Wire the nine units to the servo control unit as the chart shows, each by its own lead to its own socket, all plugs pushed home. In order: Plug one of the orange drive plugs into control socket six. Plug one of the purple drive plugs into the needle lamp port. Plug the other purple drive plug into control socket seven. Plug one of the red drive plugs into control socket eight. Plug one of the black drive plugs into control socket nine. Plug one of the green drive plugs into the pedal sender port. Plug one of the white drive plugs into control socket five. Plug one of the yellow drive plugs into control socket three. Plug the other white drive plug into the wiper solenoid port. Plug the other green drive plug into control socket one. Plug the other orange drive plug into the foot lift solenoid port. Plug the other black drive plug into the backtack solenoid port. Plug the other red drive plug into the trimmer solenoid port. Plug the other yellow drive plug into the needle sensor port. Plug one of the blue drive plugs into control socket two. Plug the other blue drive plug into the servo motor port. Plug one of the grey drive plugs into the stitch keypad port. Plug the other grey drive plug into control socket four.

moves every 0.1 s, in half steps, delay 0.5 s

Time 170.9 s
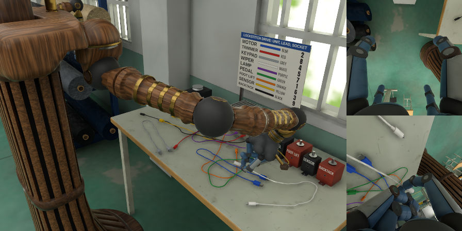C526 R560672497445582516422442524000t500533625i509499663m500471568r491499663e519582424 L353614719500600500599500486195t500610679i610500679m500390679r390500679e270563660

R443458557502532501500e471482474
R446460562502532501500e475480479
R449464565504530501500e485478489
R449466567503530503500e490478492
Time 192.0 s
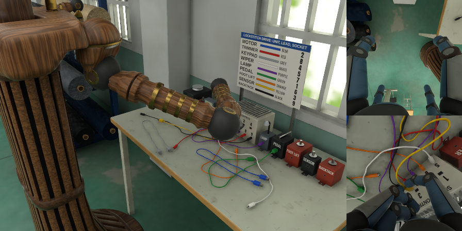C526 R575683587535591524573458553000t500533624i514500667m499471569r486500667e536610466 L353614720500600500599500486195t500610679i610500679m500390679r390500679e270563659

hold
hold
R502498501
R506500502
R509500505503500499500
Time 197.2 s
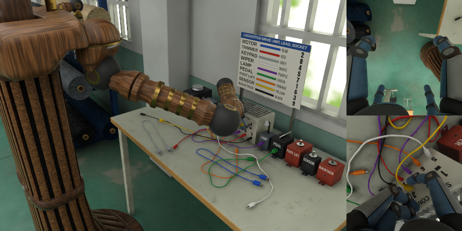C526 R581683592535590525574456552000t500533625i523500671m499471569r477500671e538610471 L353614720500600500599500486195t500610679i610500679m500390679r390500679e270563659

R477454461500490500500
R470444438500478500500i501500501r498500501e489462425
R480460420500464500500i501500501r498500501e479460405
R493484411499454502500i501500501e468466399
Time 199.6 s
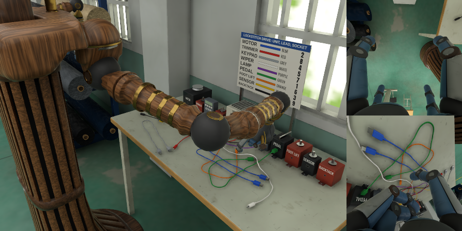C526 R575672524470590532438457565000t500533625i535500678m499471569r465500679e522595429 L353614720500600500599500486195t500610679i610500679m500390679r390500679e270563660

R500500441498448499500e513482513
R500500441498448499500
R500502441498450499500
R500504437498450499500
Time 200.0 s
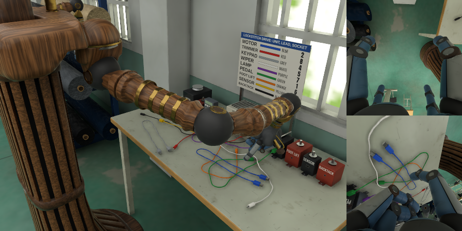C526 R576672510461590518418457537000t500533625i535500679m499471569r465500679e524592431 L353614720500600500599500486195t500610679i610500679m500390679r390500679e270563660

R500510429498448499500e497486495
R500518422499448497500e497482491
R499530420499454497500
R498542423498460499500
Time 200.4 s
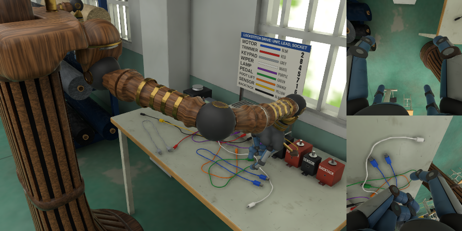C526 R576673495457590500410457498000t500533624i535500679m499471569r465500679e525590432 L353614720500600500599500486195t500610679i610500679m500390679r390500679e270563660

R498548447498472499500
R498548474498486499500
R499536491
R499522497
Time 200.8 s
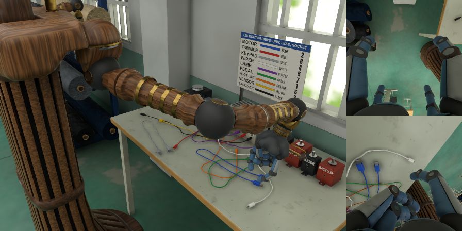C526 R576677480460591486415458469000t500533625i535500679m499471569r465500679e523587429 L353614720500600500599500486195t500610679i610500679m500390679r390500679e270564660

R498508499501500498500
hold
R498498499
hold
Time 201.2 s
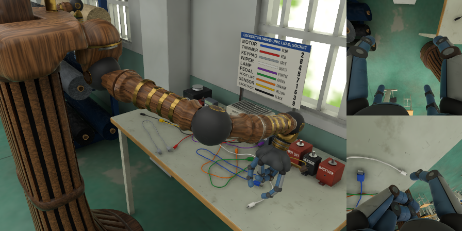C526 R576687472462590480420457458000t500533624i535500679m499471569r465500679e522592428 L354614720500600500599500486195t500610679i610500679m500390679r390500679e270564660

hold
hold
hold
R497500501
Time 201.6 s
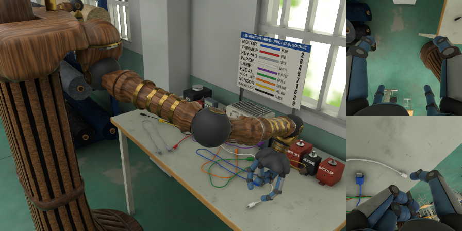C526 R576688472463591481419458458000t500533625i535500679m499471569r465500679e521592428 L353614720500600500599500486195t500610679i610500679m500390679r390500679e270564660

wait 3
R500512500500498500500e506500508
R501526503501496498500
R501538504501494498500
R499542504
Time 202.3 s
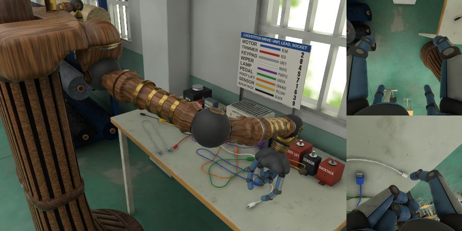C526 R576688473463591481419458458000t500533625i535500679m499471569r465500679e521593428 L353614720500600500599500486195t500610679i610500679m500390679r390500679e270564660

R500534500
R499522497
R498508499501498498500
R498500499
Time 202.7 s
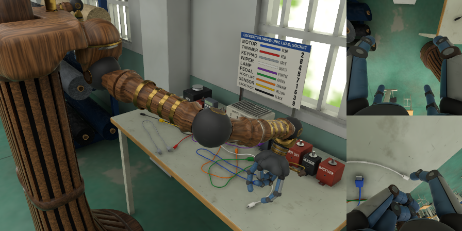C526 R576695474464591480421458456000t500533625i535500679m499471569r465500679e522595430 L353614720500600500599500486195t500610679i610500679m500390679r390500679e270563660

hold
hold
hold
Ri499500500r501500500
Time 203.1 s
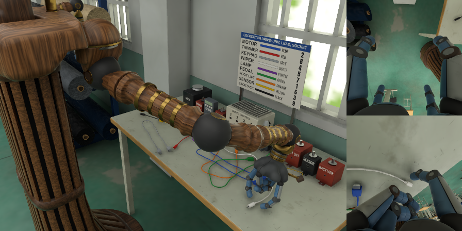C526 R576699474464591479421458455000t500533624i535500679m499471569r465500679e522598431 L354614720500600500599500486195t500610679i610500679m500390679r390500679e270563660

Ri498500499r502500499
hold
Ri498500499r502500499
Ri498500499r502500499
Ri498500499r502500499
Ri498500499r502500499
Ri498500499r502500499
Ri498500499r502500499
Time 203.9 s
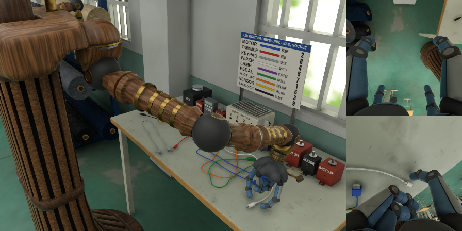C526 R576699474464591479421459455000t500533624i532500677m499471569r468500677e522598431 L353614720500600500599500486195t500610679i610500679m500390679r390500679e270563660

Ri498500499r502500499
Ri498500499r502500499
Ri498500499r502500499
R498502499i483500491r517500491
R493518496
R490534492499500502500i484500491r516500491
R492526493i485500489r515500489
Ri485500489r515500489
R497504497i486498488r514498488
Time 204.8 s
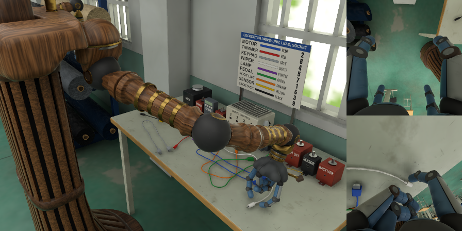C526 R576699474464591479421459455000t500533624i526500674m499471569r474500674e522598431 L353614720500600500599500486195t500610679i610500679m500390679r390500679e270563660

Rr514497488
R499496497e502492501
R498488499e503486499
R498476499499500502500r513500489
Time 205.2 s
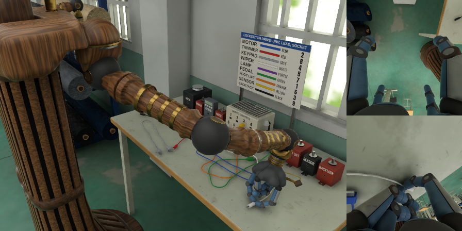C526 R575704473464591479421458455000t500533625i510501664m499471569r490501664e522601431 L353614720500600500599500486195t500610679i610500679m500390679r390500679e270563660

R498464499499500504500
R500454500495500509500
R500448500491500514500
R500448500490500518500
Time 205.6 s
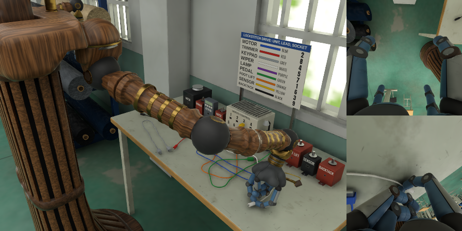C526 R575702473464591479421458455000t500533624i509498663m499471569r491498663e522599431 L354614720500600500599500486195t500610679i610500679m500390679r390500679e270563660

R500452500490500518500e530476537
R500464500491500514500e524472531
R500476500495500509500e516478522
R499488497e512488514
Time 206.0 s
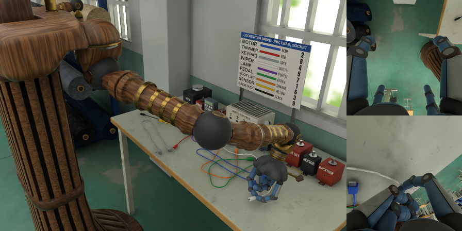C526 R575694472458588476424452457000t500533624i509499663m499471569r491499663e524595433 L353614719500600500599500486195t500610679i610500679m500390679r390500679e270563660

Re503496505
hold
hold
hold
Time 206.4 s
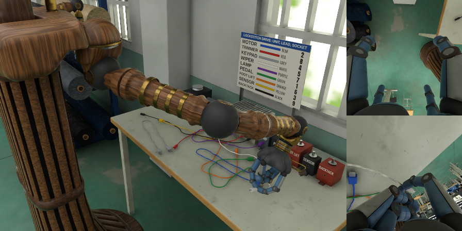C526 R575685473450581471429442460000t500533625i509499663m499471569r491499663e529590438 L354614720500600500599500486195t500610679i610500679m500390679r390500679e270563660

hold
R497482503
R494458506500502500500
R491422514500504500500e501458492
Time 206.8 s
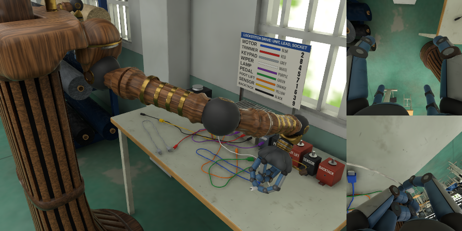C526 R575685472449581471429442460000t500533624i509499663m499471569r491499663e529590439 L353614720500600500599500486195t500610679i610500679m500390679r390500679e270563660

R489394520500506500500e502444492
R486378523499506502500e497436491
R484376522499508502500e497438495 Le503494503
R482378524499510502500e499440497
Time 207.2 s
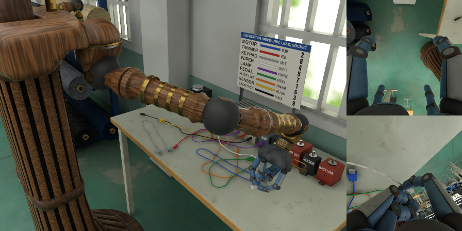C526 R574679474449581472429442460000t500533625i509499663m499471569r491499663e529588438 L354614720500600500599500486195t500610679i610500679m500390679r390500679e270563660

R477382526499512502500e495444496
R470382528501516503500e493442496
R463384528501518504500e489444494
R459384529501520504500e485440493
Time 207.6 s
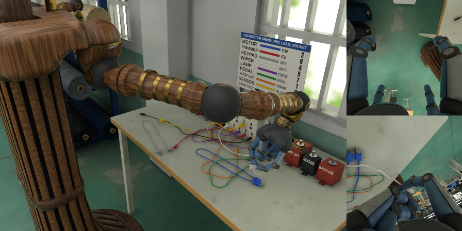C526 R571653479448582474427442464000t500533624i509499663m499471569r491499663e528574435 L353614720500600500599500486195t500610679i610500679m500390679r390500679e270563660

R458386533501522503500e483436494
R456386532499524502500e479436493
R452390533499524502500e477436494
R441398533501526503500e468438488
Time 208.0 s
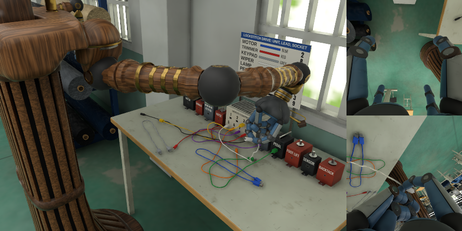C526 R565631484446581479424442471000t500533625i509499663m499471569r491499663e525561432 L353614720500600500599500486195t500610679i610500679m500390679r390500679e270563659

R427408535501532503500e459442478
R409432535501536503500e446448466
R392456534503540503500e435462454
R384478534503544505500e436504437
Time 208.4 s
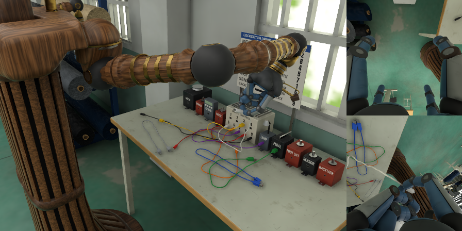C526 R556607492444582487420442484000t500533624i509499663m499471569r491499663e519546430 L353614720500600500599500486195t500610679i610500679m500390679r390500679e270563659

R384494534503546503500e443546429
R391514538503548503500e448574426
R402530544503550503500e456588435
R423550555503552503500e474608450
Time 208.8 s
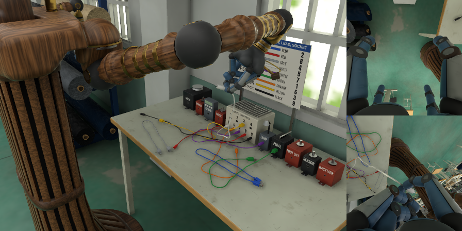C526 R534592502443582504418443508000t500533624i509499663m499471569r491499663e507534422 L353614720500600500599500486195t500610679i610500679m500390679r390500679e270563659

R446568562503554503500e491634463
R469580563503550503500e499622479
R486584563504546501500e494572487
R493588567503548499500e490534491
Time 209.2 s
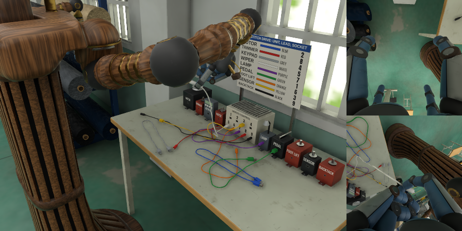C526 R513595511447582521425443532000t500533625i509499663m499471569r491499663e495546408 L353614720500600500599500486195t500610679i610500679m500390679r390500679e270563660

R495590572503550499500e499522497
R502588578503552499500e514512509
R511584583503552499500
R515578583501550498500
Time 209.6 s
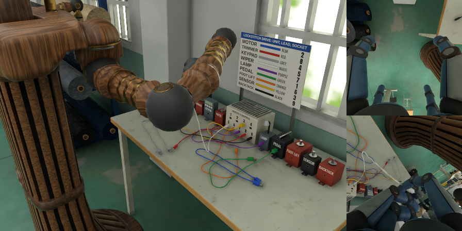C526 R506612525457581540442441556000t500533624i509499663m499471569r491499663e494567403 L354614720500600500599500486195t500610679i610500679m500390679r390500679e270563660

R520570580501548496500
R521564578501546496500
R519558576503542497500
R520556574503540497500
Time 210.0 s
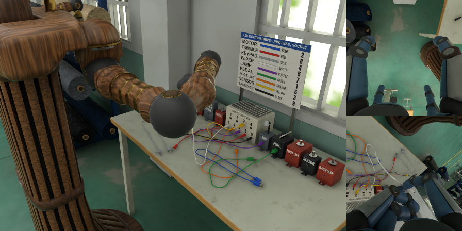C526 R508633545476581554470441575000t500533625i509499663m499471569r491499663e499570406 L353614720500600500599500486195t500610679i610500679m500390679r390500679e270563660

R521560578501542498500
R521564583501546498500e563628592
R525564586499550497500
R526564586494552498500
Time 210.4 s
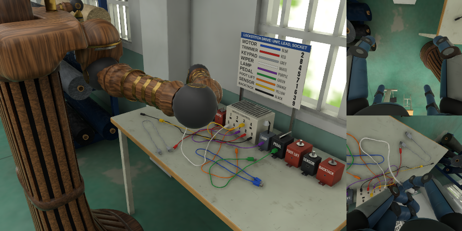C526 R513648563495581558495442581000t500533624i509499663m499471569r491499663e513571417 L353614720500600500599500486195t500610679i610500679m500390679r390500679e270563660

R527560585489552501500
R529554579486552504500
R531546573483552507500e537556651
R530544569482550509500e529540644
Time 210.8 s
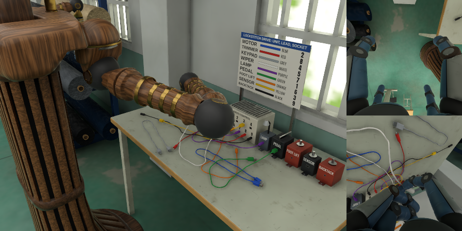C526 R519662581514582556522443579000t500533625i509499663m499471569r491499663e527594436 L353614720500600500599500486195t500610679i610500679m500390679r390500679e270563660

R531546571484548510500e517534640
R537550575486544510500e507532633
R538554576491534510500e498528615
R541556574494522504500e492524594
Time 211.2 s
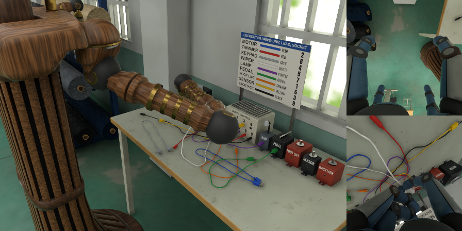C526 R527673597527589538553454571000t500533624i509499663m499471569r491499663e536612466 L353614720500600500599500486195t500610679i610500679m500390679r390500679e270563659

R543552562497512501500e491518573
R545544550500506500500e493512554
R542536539e494510538
R539530529e494506530
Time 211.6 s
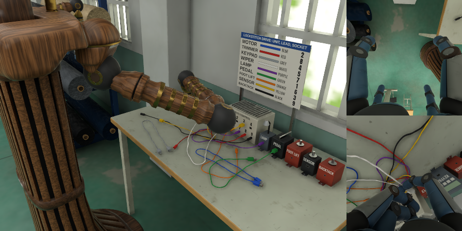C526 R534683611528593522574464557000t500533624i509499663m499471569r491499663e538619493 L353614720500600500599500486195t500610679i610500679m500390679r390500679e270563659

R527520519503500499500
R518512510
R509506505
hold
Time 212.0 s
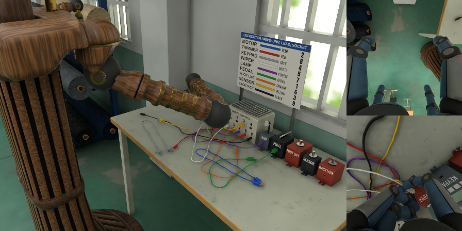C526 R544693623528594519578467553000t500533625i509499663m499471569r491499663e537621506 L353614720500600500599500486195t500610679i610500679m500390679r390500679e270563659

hold
hold
hold
hold
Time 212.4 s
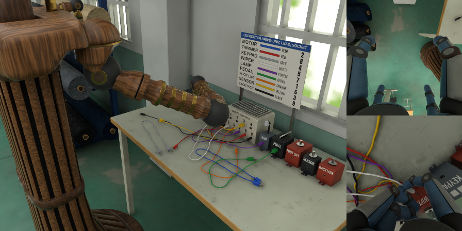C526 R548697626528594519578466553000t500533624i509499663m499471569r491499663e536622509 L353614720500600500599500486195t500610679i610500679m500390679r390500679e270563659

hold
R499498496
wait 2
R503500499
R506500500
R511500504
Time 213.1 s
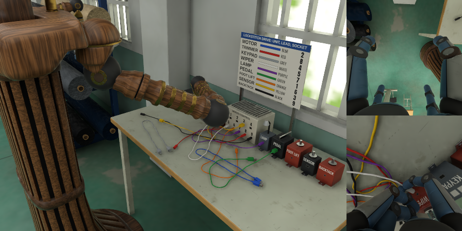C526 R548697626528594519578466553000t500533624i509499663m499471569r491499663e536622509 L353614720500600500599500486195t500610679i610500679m500390679r390500679e270563659

R513498504500502500500
R513498504
R511498504
R507498504
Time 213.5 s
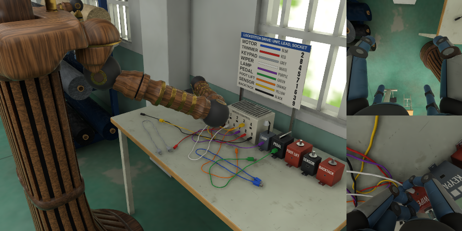C526 R549697626528594519578466553000t500533625i509499663m499471569r491499663e536622509 L353614720500600500599500486195t500610679i610500679m500390679r390500679e270563659

R507498504
R508498502
R508496502
R508494502
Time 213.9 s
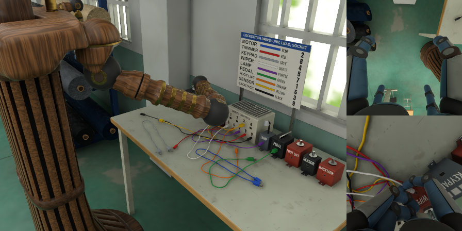C526 R552697628528594519578466552000t500533624i509499663m499471569r491499663e536622510 L353614720500600500599500486195t500610679i610500679m500390679r390500679e270563659

R509492505
R511492506500498500500
R511492504
R513494504e504490508
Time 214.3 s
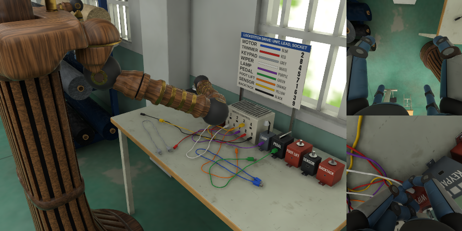C526 R553697629528594519578466552000t500533625i509497663m499471569r491498663e536622511 L353614720500600500599500486195t500610679i610500679m500390679r390500679e270563659

R513494506e503490509
R515494507
R516494507503500499500
R518494508503498499500
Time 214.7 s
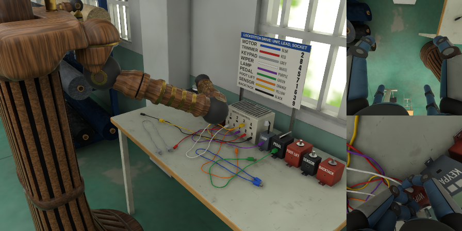C526 R554696630528594519578466553000t500533624i509494663m499471569r491495663e536621512 L353614720500600500599500486195t500610679i610500679m500390679r390500679e270563659

R517494506
hold
R513496504
hold
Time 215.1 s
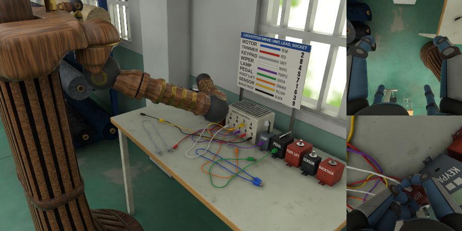C526 R556695631528594519578466553000t500533624i509492663m499471569r491492663e537620514 L353614720500600500599500486195t500610679i610500679m500390679r390500679e270563659

hold
R507498498
R502500494i492505494r508506494
R498500493
R496500492r508503494
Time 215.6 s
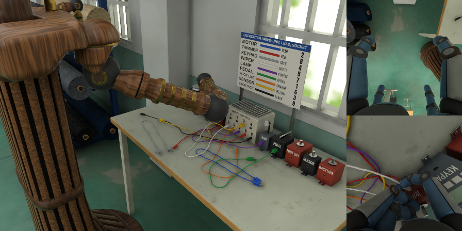C526 R556695632527594519577466554000t500533625i509490663m499471569r491490662e537619514 L353614720500600500599500486195t500610679i610500679m500390679r390500679e270563659

R493502489
R489502488i491501494
hold
R494500494
hold
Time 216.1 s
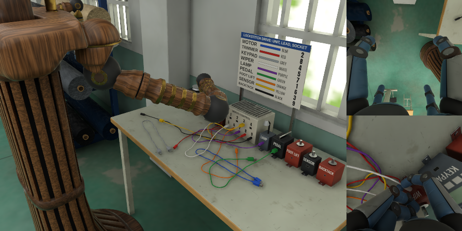C526 R555695631528594520577466554000t500533624i510493663m499471569r491493663e537620513 L353614720500600500599500486195t500610679i610500679m500390679r390500679e270563659

hold
hold
Ri502500500r498500500
Ri502502500r498502500
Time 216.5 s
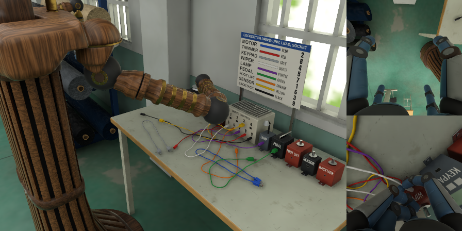C526 R555695630528594520577465554000t500533625i510497663m499471569r491497663e537621512 L353614720500600500599500486195t500610679i610500679m500390679r390500679e270563659

Ri502503500r498503500
Ri502503500r497503501
Ri504501503r496501503
hold
Ri504500503r496500503
Ri504500503r496500503
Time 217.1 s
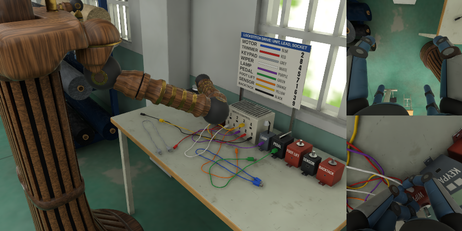C526 R554696630528594520577466554000t500533625i511499663m499471569r489498663e536621511 L353614720500600500599500486195t500610679i610500679m500390679r390500679e270563659

Ri504500502r496500502
Ri504500502r496500502
Ri504500502r496500502
Ri504500502r496500502
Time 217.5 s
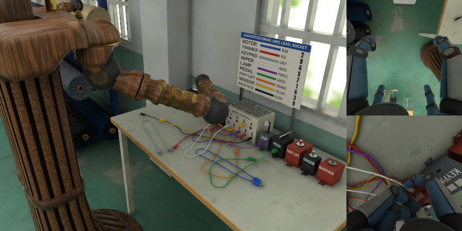C526 R554696630528594520577466554000t500533624i514500666m499471569r486500665e536621511 L353614720500600500599500486195t500610679i610500679m500390679r390500679e270563659

R499496496i505500503r495500503
R494486492i505500503r495500503e504490501
R486472485i505500503r495500503e508484494
R481446467500502500500i505500502r495500502e512480477
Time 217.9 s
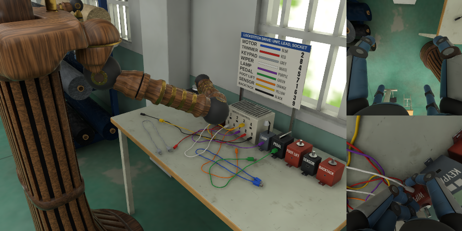C526 R554696630528594520577466554000t500533624i519500668m499471569r481500668e536621511 L353614720500600500599500486195t500610679i610500679m500390679r390500679e270563659

R483424448500504500500i504500502r496500502e515474461
R502418429500510500500e514472444
R524430415500514500500e512474432
R537448405500520500500i502500501r499500501e508478425
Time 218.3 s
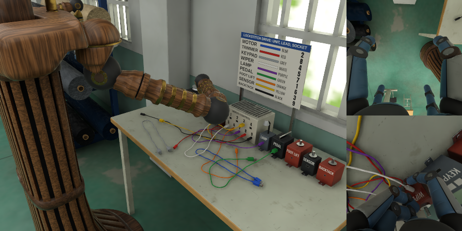C526 R553694629528594520577466554000t500533625i524500671m499471569r476500671e537619510 L353614720500600500599500486195t500610679i610500679m500390679r390500679e270563659

R544466399500524500500i502500501
R547484395499530497500r499500501
R547494393499534496500i501500501r499500501e488506427
R546500393499536496500r499500501e486504428
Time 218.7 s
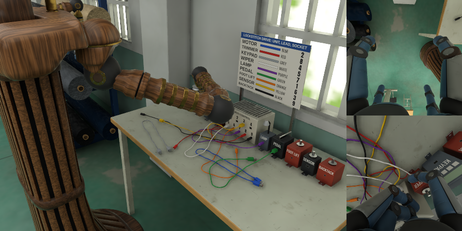C526 R551679617530594519579465549000t500533625i528500674m499471569r472500673e540614497 L353614720500600500599499486195t500610679i610500679m500390679r390500679e270563659

R546500391499536497500i501500501r499500501e483506429
R546500393499534497500i501500501r499500501e480506432
R545502395499534496500r499500501e477506434
R544510397499530496500i501500501r499500501e475506435
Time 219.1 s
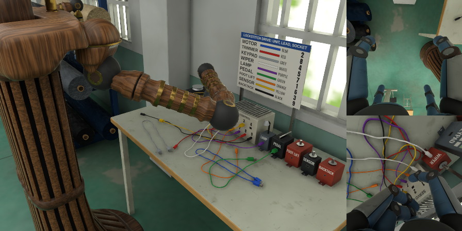C526 R561672595534593514587463533000t500533625i530500674m499471569r471500674e539614479 L353614720500600500599500486195t500610679i610500679m500390679r390500679e270563659

R542520402499524497500r499500501e474510439
R540532410499516497500i501500501r499500501e472510445
R532544422498510499500r499500501
R521550448498506499500i501500501r499500501
